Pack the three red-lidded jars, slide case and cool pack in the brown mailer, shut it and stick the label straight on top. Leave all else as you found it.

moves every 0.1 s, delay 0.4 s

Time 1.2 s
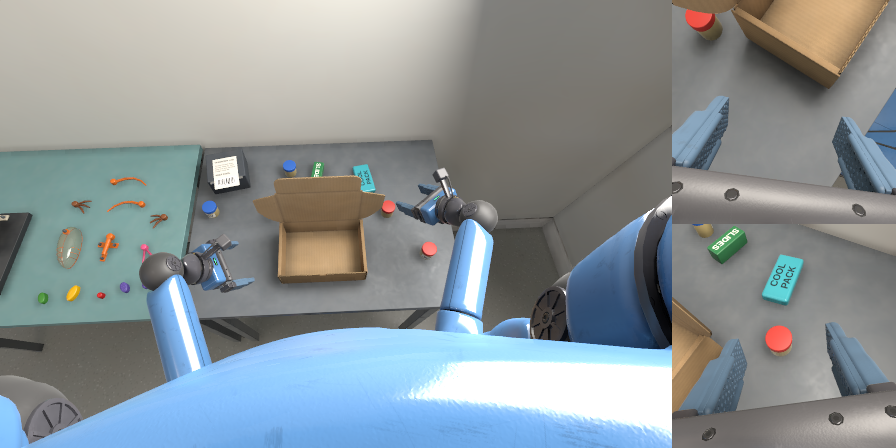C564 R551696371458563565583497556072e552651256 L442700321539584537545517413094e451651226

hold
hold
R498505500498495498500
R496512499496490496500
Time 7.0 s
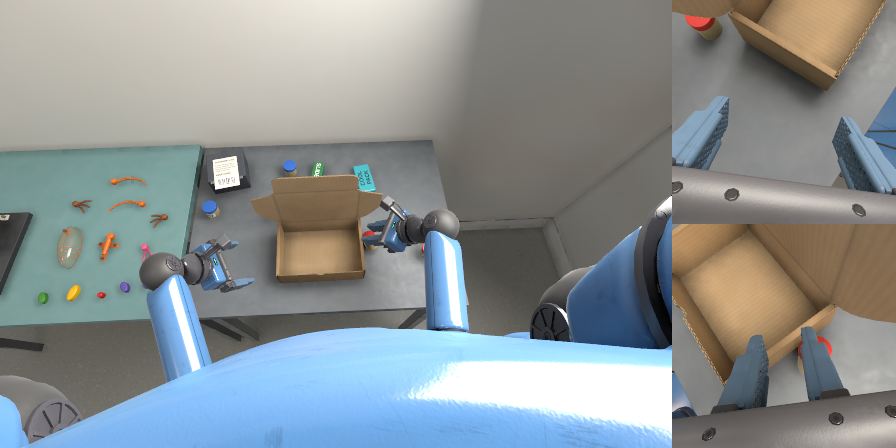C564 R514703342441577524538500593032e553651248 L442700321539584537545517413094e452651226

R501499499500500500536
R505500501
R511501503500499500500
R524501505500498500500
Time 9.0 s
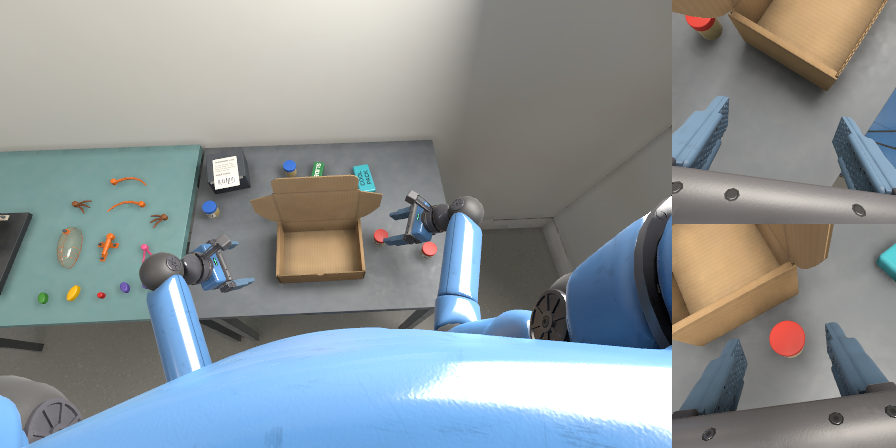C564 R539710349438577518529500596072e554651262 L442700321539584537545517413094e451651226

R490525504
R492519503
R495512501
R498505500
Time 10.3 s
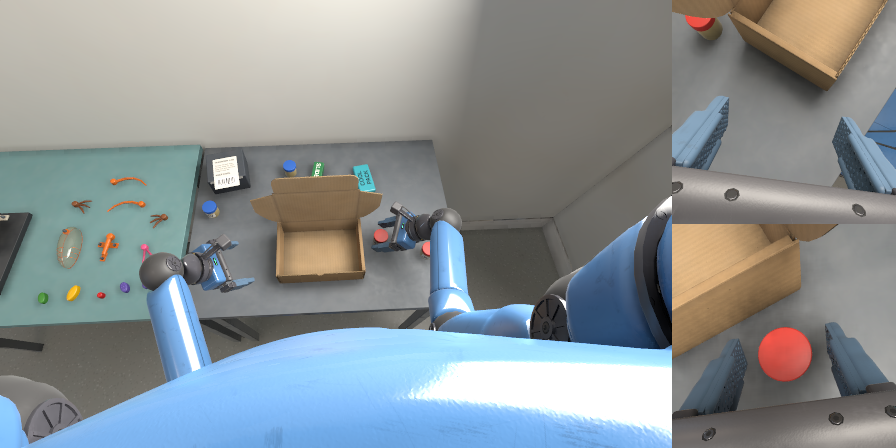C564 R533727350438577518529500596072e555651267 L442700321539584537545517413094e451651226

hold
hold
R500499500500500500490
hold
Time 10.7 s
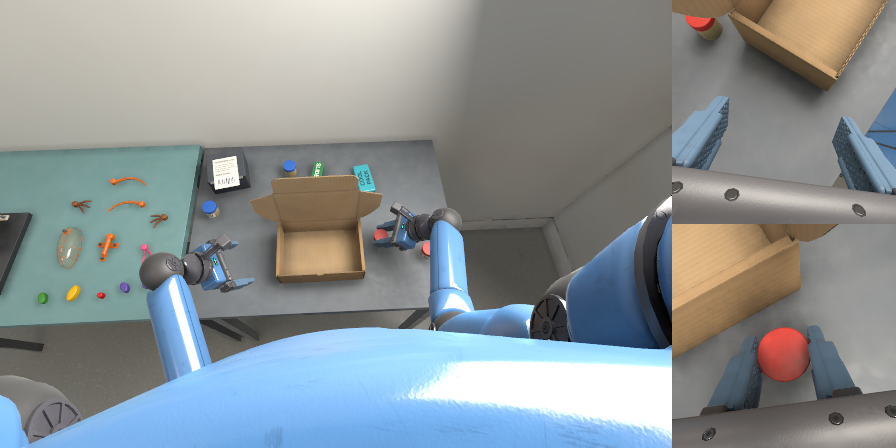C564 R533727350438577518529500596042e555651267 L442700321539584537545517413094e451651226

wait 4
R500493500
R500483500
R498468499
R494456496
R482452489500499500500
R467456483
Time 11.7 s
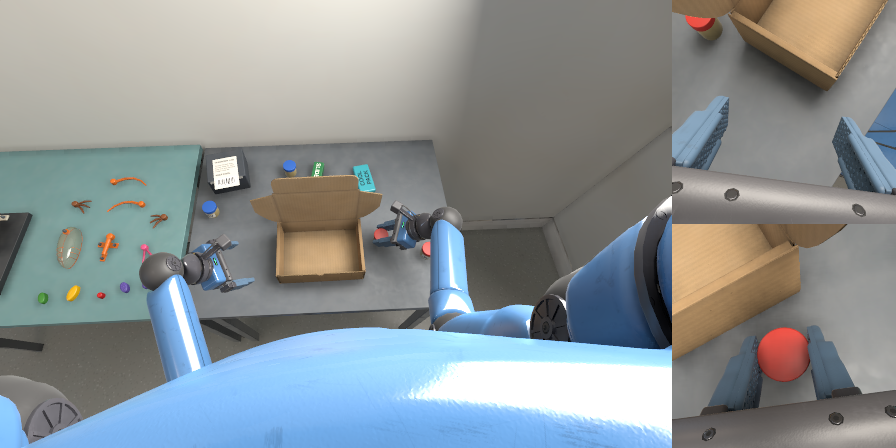C564 R533722350438577518529500596042e554651266 L442700321539584537545517413094e451651226

R453467482500498501500
R444480486500497501500
R440492494500497501500
R438501501500497501500
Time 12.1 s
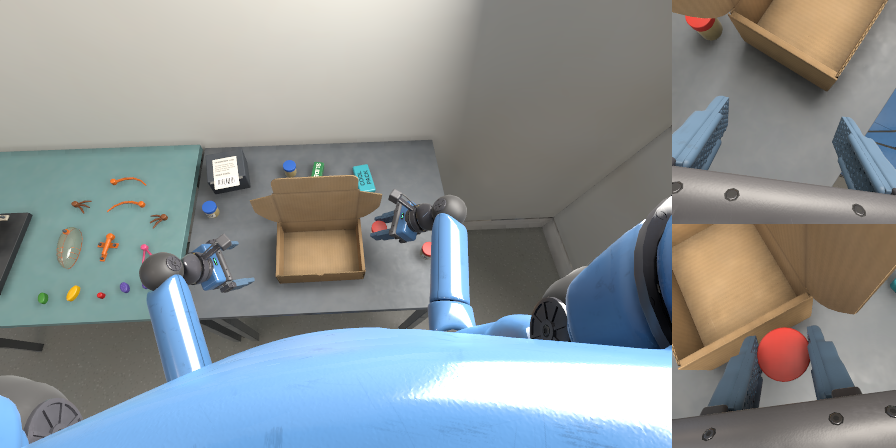C564 R525704346439577518528500596042e552651257 L442700321539584537545517413094e451651226

R437505505
R437506505500498501500
R441505504500497500500
R447504504
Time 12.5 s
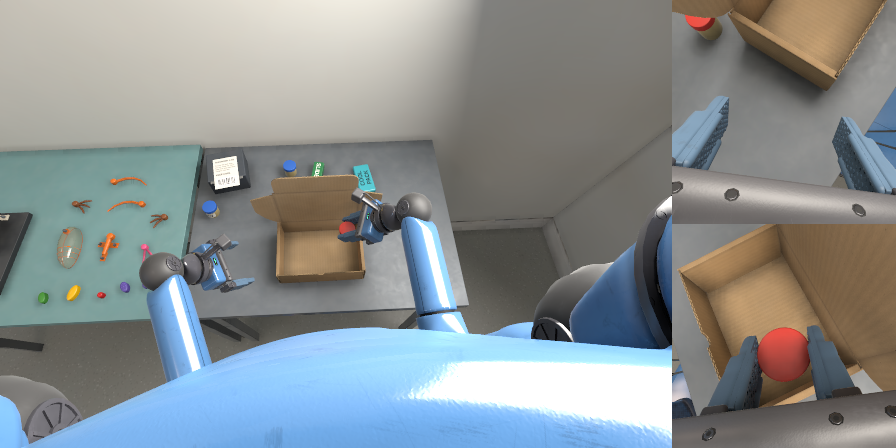C564 R500699343438577515524500597042e553652256 L442700321539584537545518413094e452651226

R462503503500499500500
R476502502500499501500
R489501501
hold
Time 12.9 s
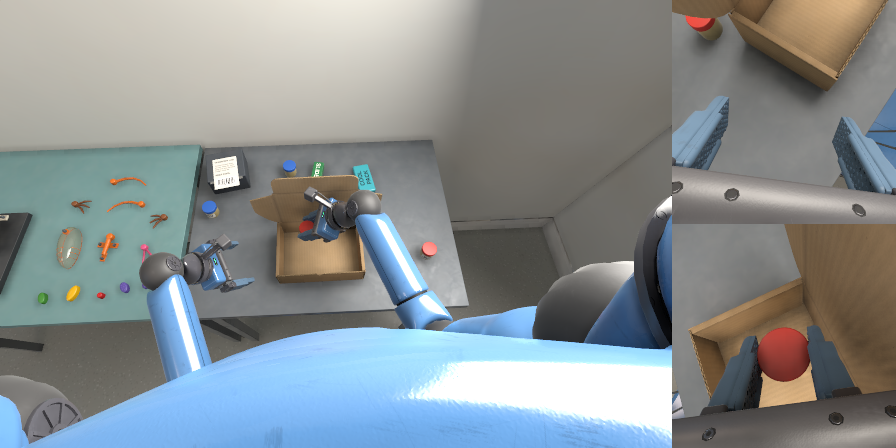C564 R473702345438577513521500598042e548651266 L442700321539584537545517413094e452651226

hold
hold
R500507500
R500517500
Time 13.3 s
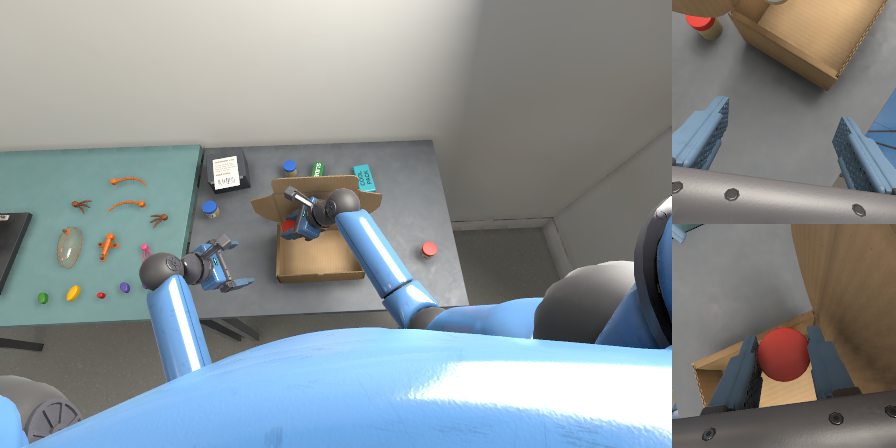C564 R469702346437577513520500598042e545650269 L442700321539584537545517413094e452651226

R501529500
R501538500
R501536500
R500528500
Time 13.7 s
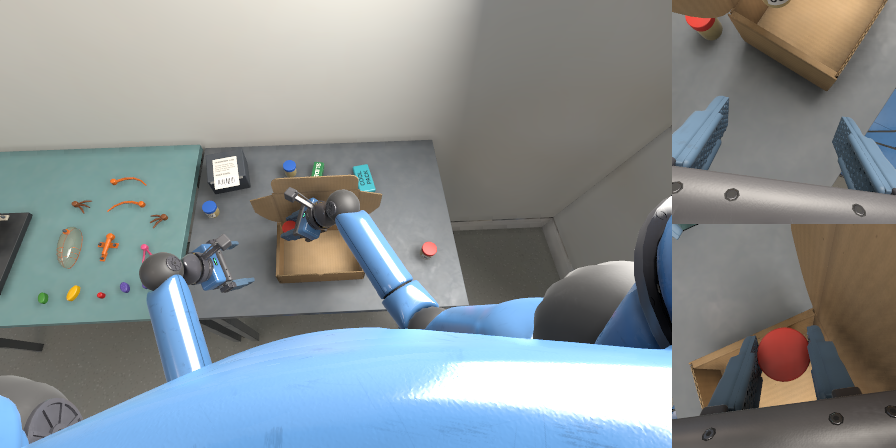C564 R469706346437577513520500598042e545650270 L442700321539584537545517413094e452651226

R500520500
R500514500501500500510
R501507500
hold
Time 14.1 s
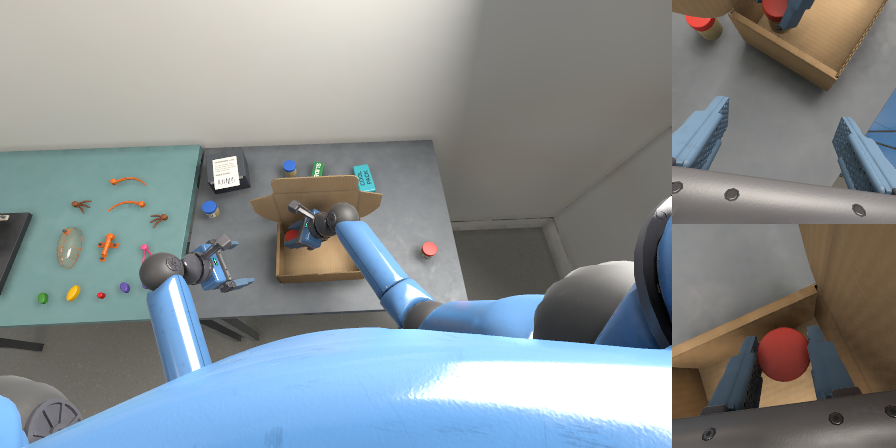C564 R469722346437577513520500598042e543649273 L442700321539584537545517413094e451651226

hold
R500500499
hold
hold
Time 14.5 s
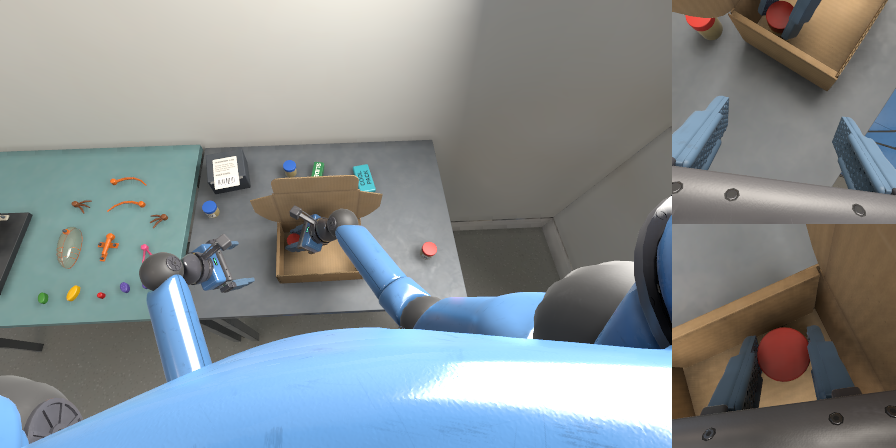C564 R469725346437576513520499598052e542649274 L442700321539584537545517413094e452651226

hold
R501493500
R501484500
R503471499
R507462499499501500521
R522464497499503499500
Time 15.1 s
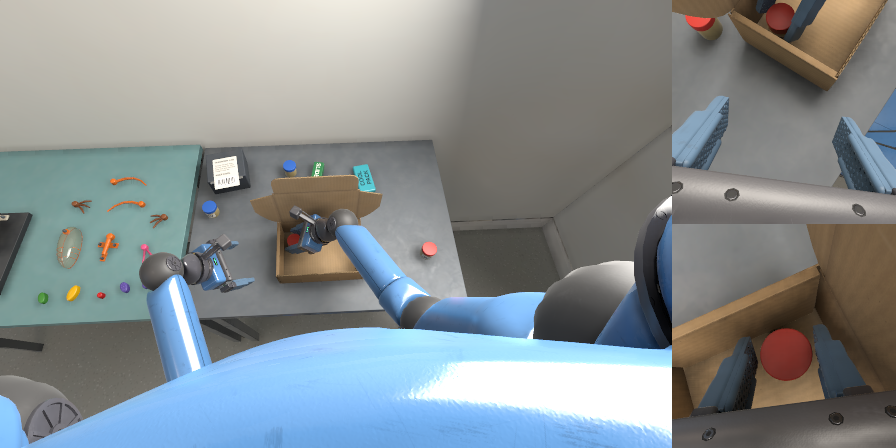C564 R469724346437576513520500598052e543649273 L442700321539584537545517413094e452651226

R538473496500505499500
R551485495500507499500
R557493494499508499500
R560497493499508499500
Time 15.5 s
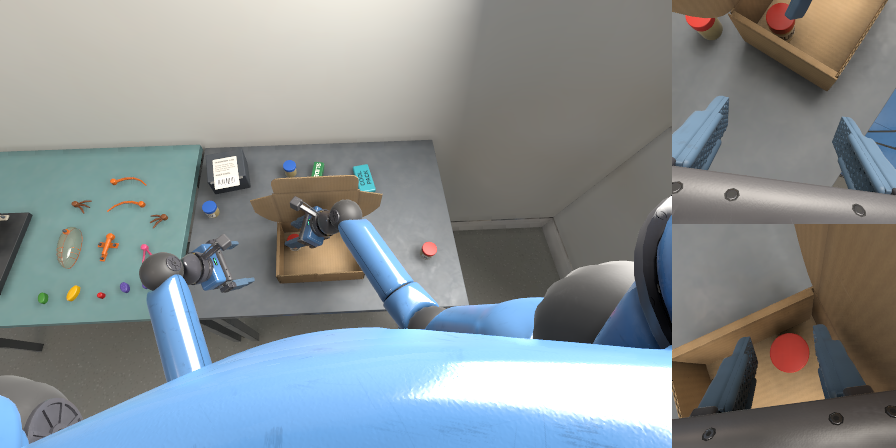C564 R474710345438577514522500598052e547651267 L442700321539584537545517413094e452651226

R560498494499508499500
R560499494500509499500
R559498494500509499500
R559498494499508498500
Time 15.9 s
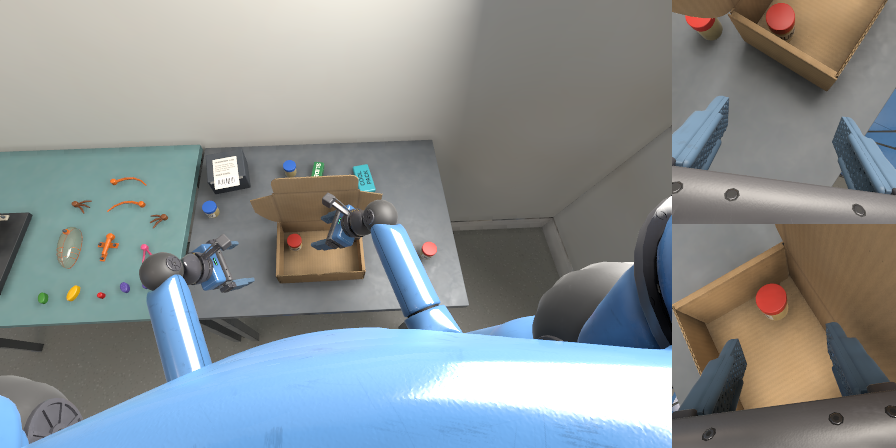C564 R500705342441578521534500594073e553651254 L442700321539584537545517413094e451651226

R560498494499508498500
R560499494499509499500
R561499494499509499500
R561498493499509498500
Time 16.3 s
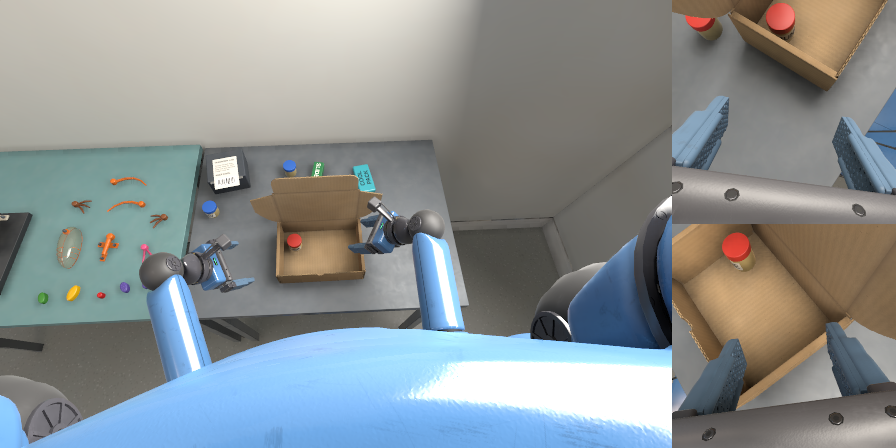C564 R523703340445579527545500590073e552651245 L442700321539584537545517413094e452651226

R560498491500509498500
R559498488500508498500
R559498485499508498500
R559498483499509498500
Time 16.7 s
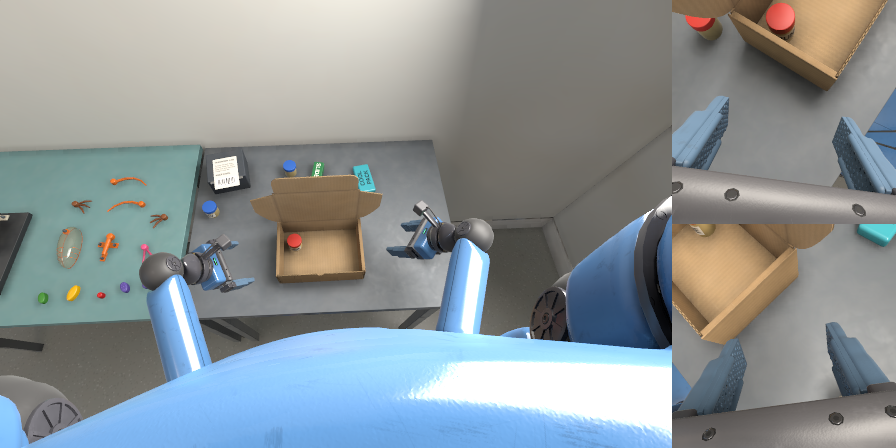C564 R549702337450580533556501583073e547651244 L442700321539584537545517413094e451651226

R557498481499509498500
R552498480499508499500
R545499481499507499500
R533500486499505499500
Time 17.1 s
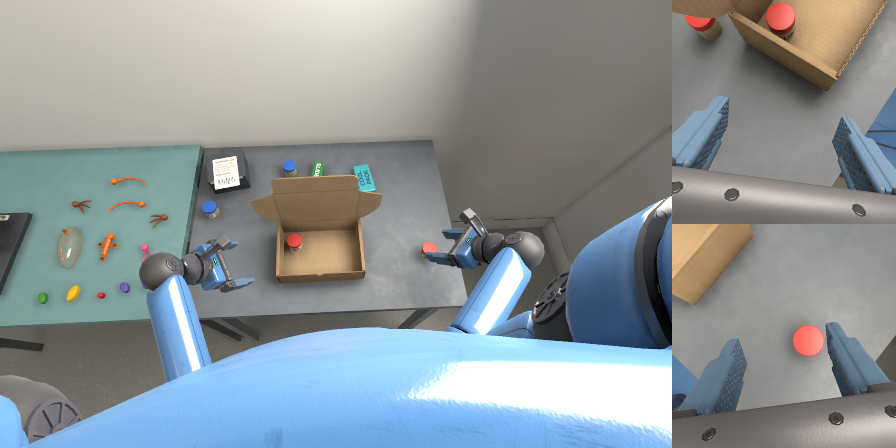C564 R578701330457581540568500574073e546651249 L442700321539584537545517413094e452651226

R520500492499503499500
R509500497
R503500499
hold
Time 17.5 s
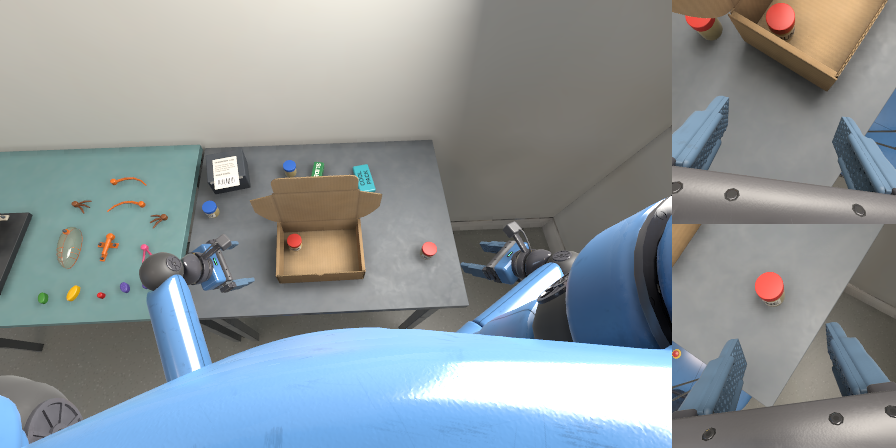C564 R593700323461582543574500568073e549651254 L442700321539584537545517413094e451651226

hold
B503503500
B510513502
B520526504
B527536506
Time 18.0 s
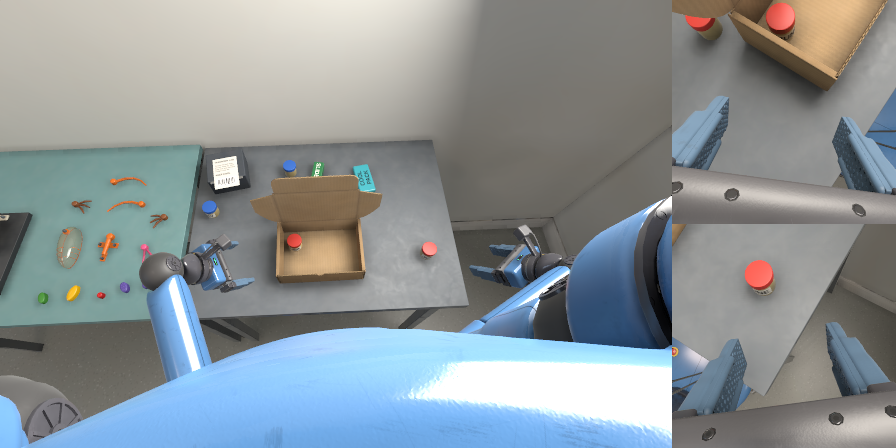C564 R596700322462582542574500567073e551651255 L442700321539584537545517413094e452651226

B528538506
B525533506
B517522504
B506508501
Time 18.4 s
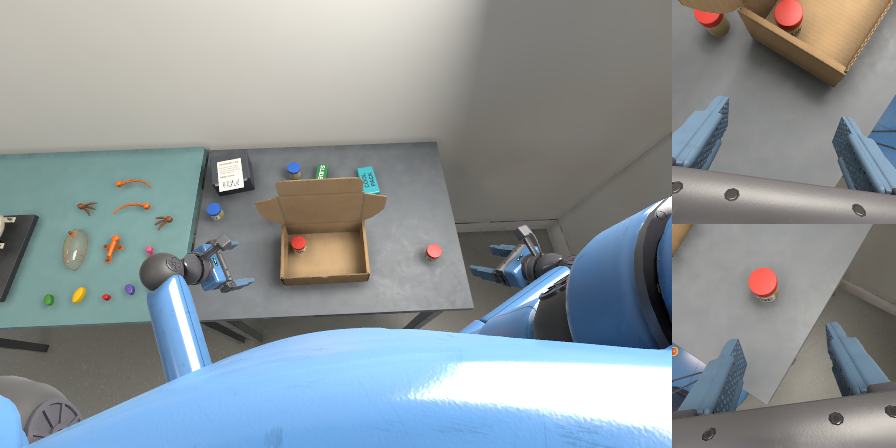C564 R594701323461582543574500567073e548652257 L440700321539584538545518413094e449651227

hold
hold
hold
hold
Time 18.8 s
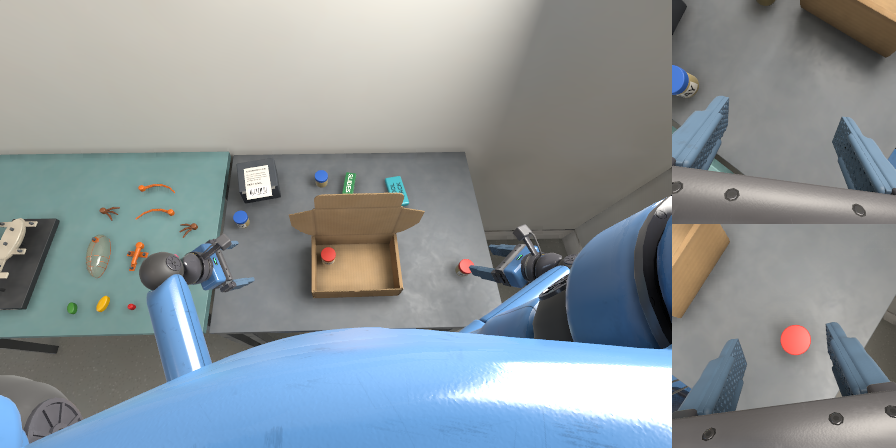C564 R598700321463583542574500567073e555651253 L444701320540584537546516413094e456650224

hold
hold
hold
hold
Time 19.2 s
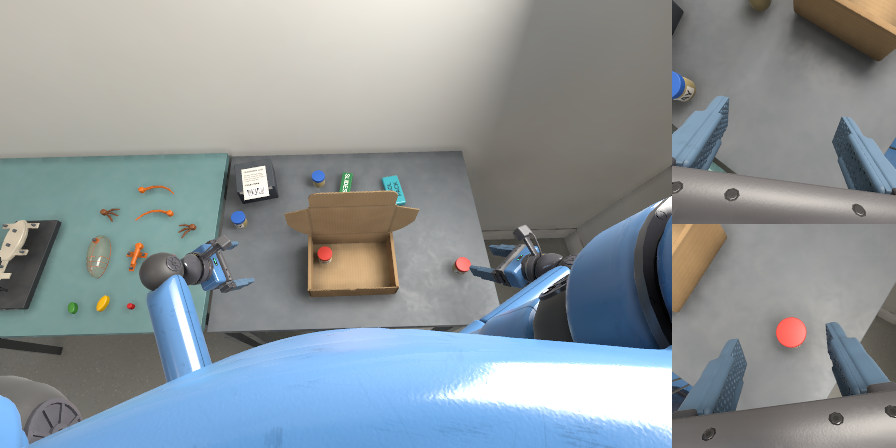C564 R594701323461582543574500567073e548652257 L440700321539584538545518413094e448651227

hold
R501501499 L501500499 B500500500
R499506501e500506500 L499506501e500506500
R497513501e500515500 L498515501e500515500
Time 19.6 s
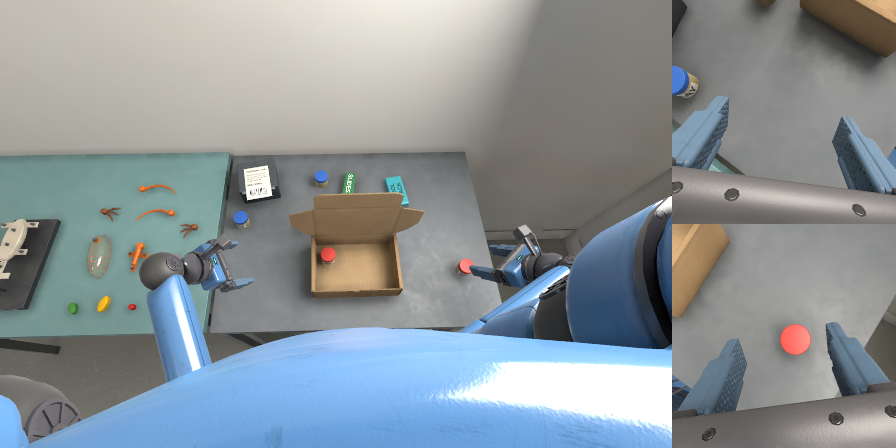C564 R596700322462582542574500567073e551651255 L442701321540584537545517413094e452651226

R498519501e500521500 L498521501e500521500
R500521500e500521500 L500521500e500521500
R502519499e500520500 L501517499e500520500
R502511499e500513500 L501510499e500513500
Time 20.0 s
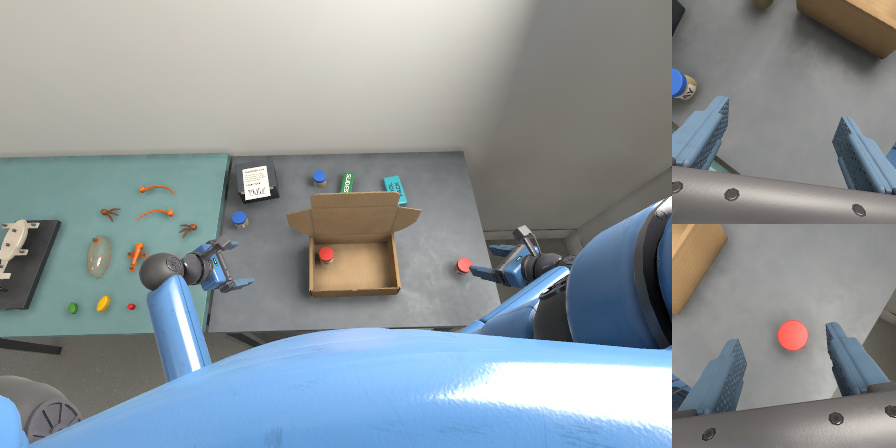C564 R596701322462582542574500567073e551651255 L442701321539584537545517413094e452651226

hold
hold
hold
hold
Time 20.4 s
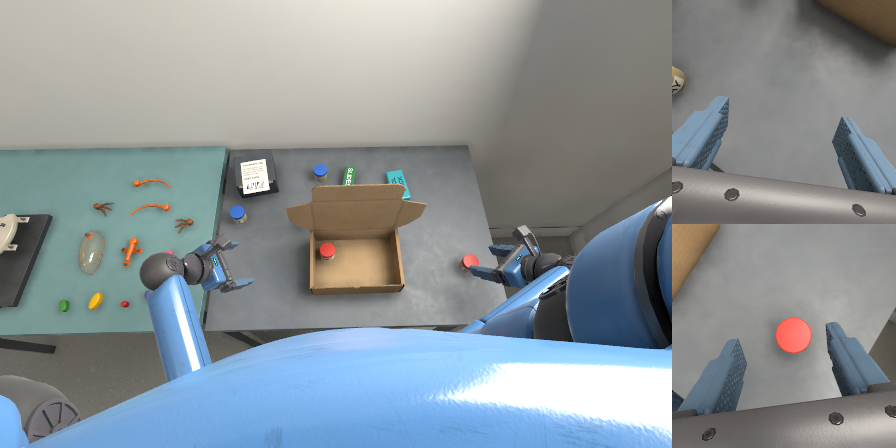C564 R596700322462582542574500567073e550651255 L441700321539584537545517413094e451651226

L501500500
R500503501 L501500500
R500506504
R499512507
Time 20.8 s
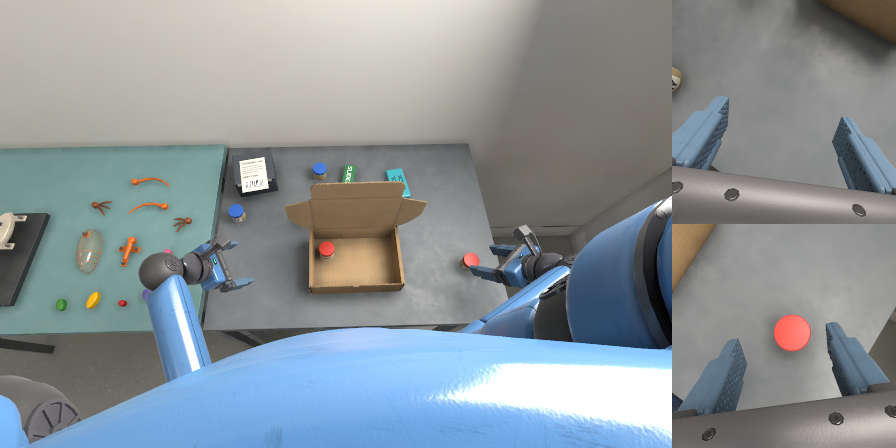C564 R596700322462582542574500567073e551651255 L442700321539584537545517413094e452651226

R498519509
R496524509
R494526508
R495523506
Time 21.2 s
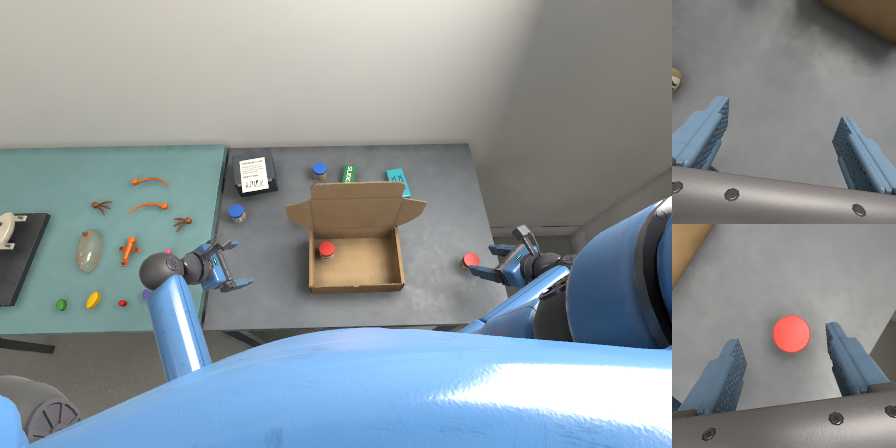C564 R596703324462582542574500567073e551651256 L442700321539584537545518413094e451651226

R496516504
R497509502
hold
R500500500
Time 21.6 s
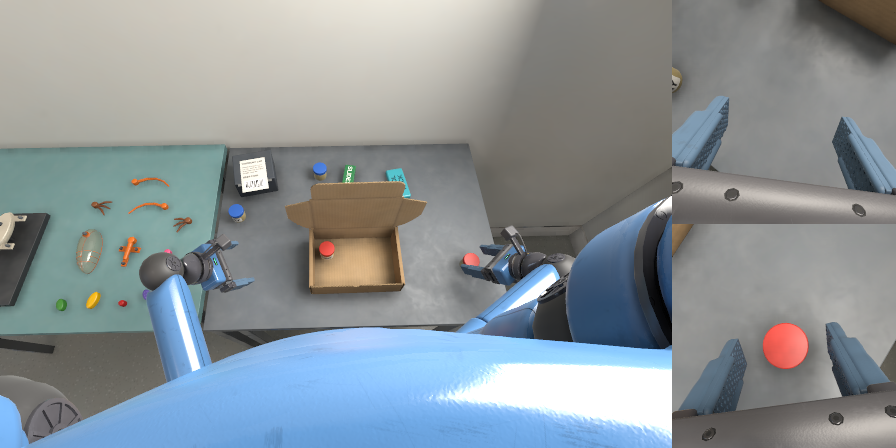C564 R594713327461582542574500567073e553651256 L442700321539584537545517413094e451651226

R500499500500500500463
hold
R500500500
hold
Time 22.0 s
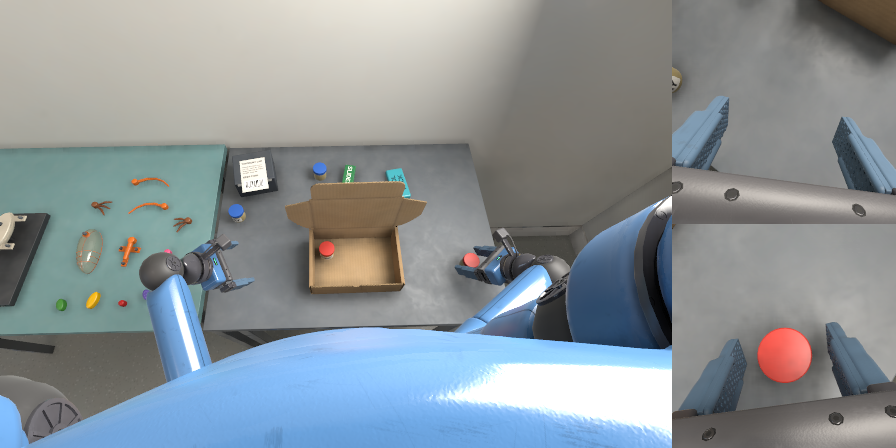C564 R593716328462582542574500567073e553651256 L442700321539584537545517413094e451651226

hold
hold
hold
hold
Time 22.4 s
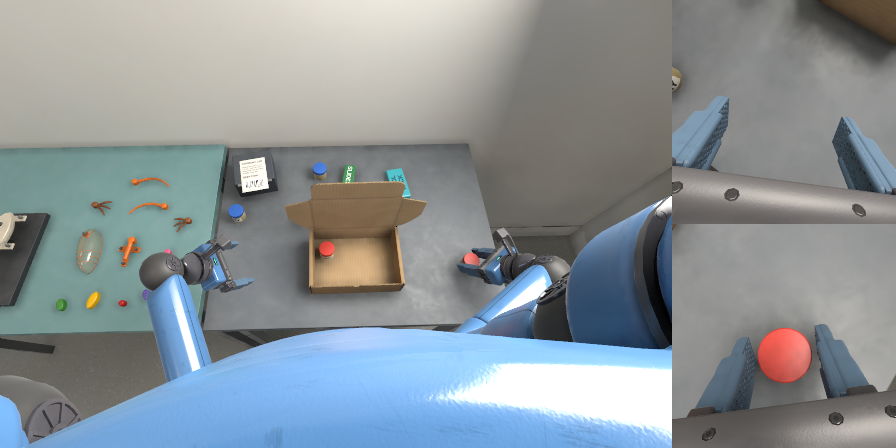C564 R593716328462582542574500567042e553651256 L442700321539584537545517413094e451651226

R500492500500500500490 L502499506500501500478
R500483500 L505499515499503499500
R498470500 L509498529497507498500
R494459501500498500500 L513497541497509498500
R479456503500493500500 L516497550496511498500
R462460504500489501500 L518497555496512497500
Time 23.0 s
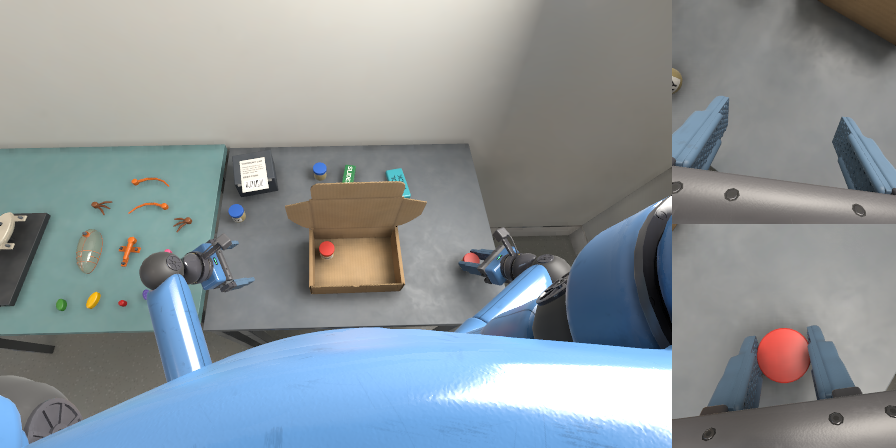C564 R593714328462582542574500567042e552651256 L442700323540584537544517412094e450651229

R450467505500487501500 L521495555496512497500
R444473506500487501500 L526495550496513497500
R442476506500490501500 L538495537496513497500
R442477506501494501500 L549497523496513497500
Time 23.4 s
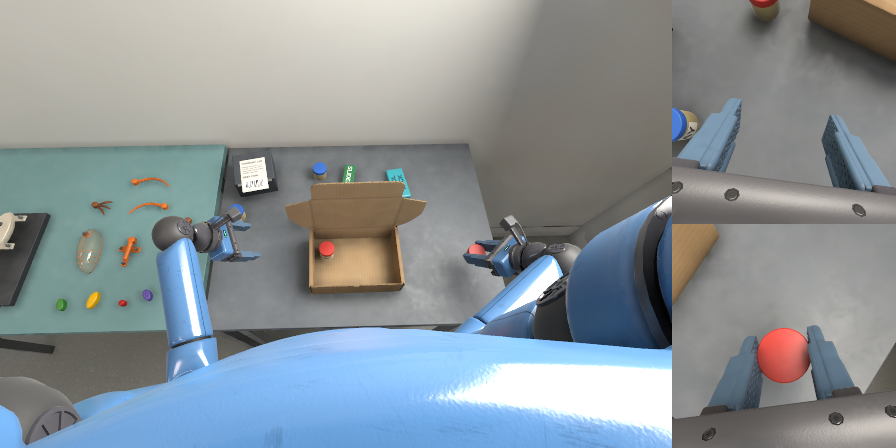C564 R584695329459582539568500573042e549651253 L450699345548584524529510405072e442650253

R443477506501500501500 L547504510497510497500
R444480507500505501500 L539511503498507498500
R444494508500512501500 L523515500
R446511509501519501500 L510514500500501500500
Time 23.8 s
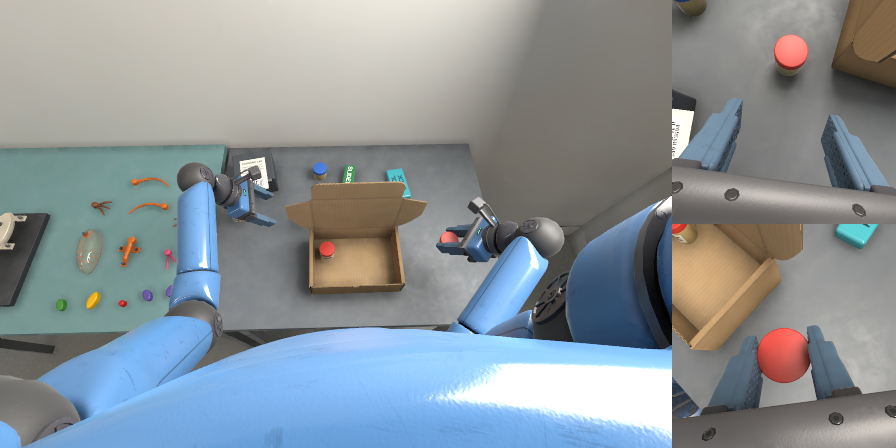C564 R560684332454583532557500582042e546651245 L466698361555583507510502401072e442642277

R454523508501521501500 L502509499
R463528506501519501500
R474524504501514501500 L500500500
R485516502501509501500
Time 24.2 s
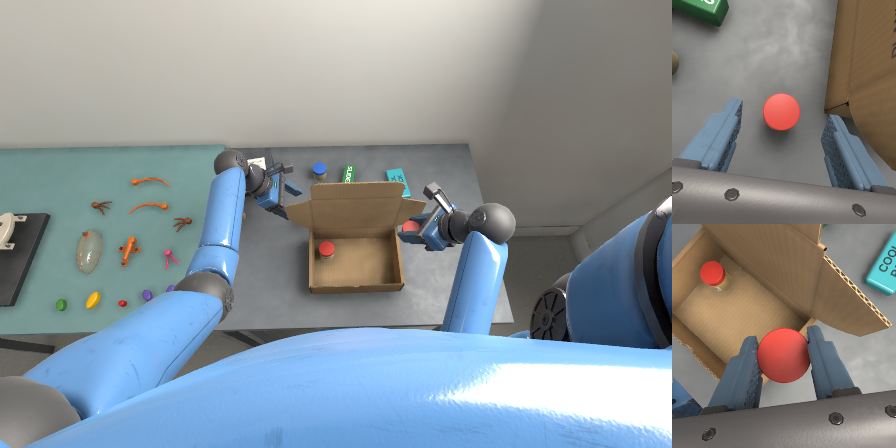C564 R538681335458583538567500574042e550649235 L477703362557582502504500400072e445639283

R493508501
R498503501500501500500
R499500500
hold
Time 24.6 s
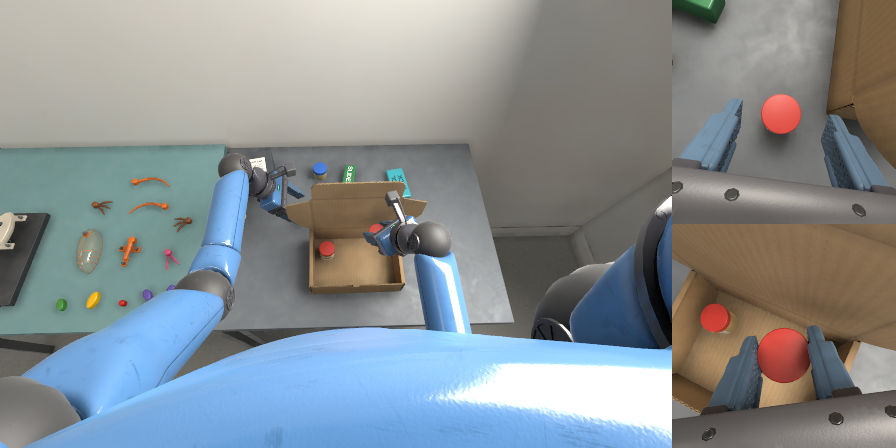C564 R525691338468582548583500555042e557648231 L478704362557582502503500400072e446639283

R500501500
R500508500 L501503500
R500516501 L502507500
R500529501500501500500 L504511500500500499500
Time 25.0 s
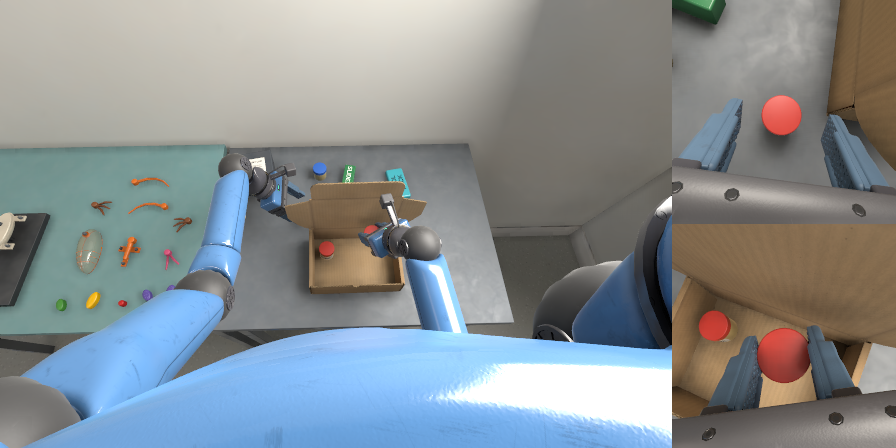C564 R523692338469582549584500554042e558648231 L478704362557582502504500400072e446639283

R501540501 L505514500
R501538500500500500500 L506517500
R501530499 L506519500
R500522499 L506516500
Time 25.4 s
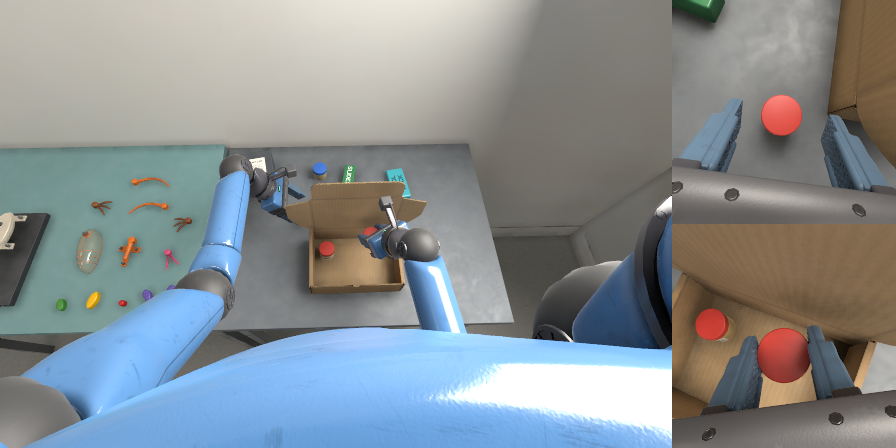C564 R523699338470582549585500553042e558648232 L478707363557582502503500400072e446639284

R500515500 L505511499
R500507500 L502505499
L500501500
hold
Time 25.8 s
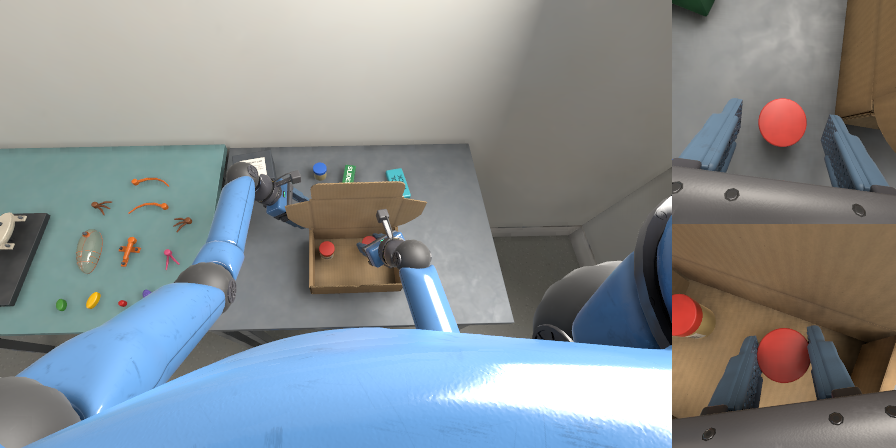C564 R524713338470582549585500553042e557648233 L481714363558582502504500400072e447636287

R500500499500500500510 L500500500500500500464
hold
hold
R500500500
